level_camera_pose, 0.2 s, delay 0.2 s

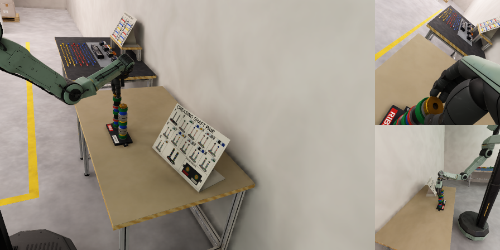R -328 700 1462, 0 100 0, -41 0 91, 32, tips 19 27 149, 31 78 150, 8 79 149, -13 52 67. Base. Camera 947, 7 51 86, 99 -13 0
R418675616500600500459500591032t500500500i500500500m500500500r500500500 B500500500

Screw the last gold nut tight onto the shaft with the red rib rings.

R418676616500600500498500600017t502517496i499491497m499494498
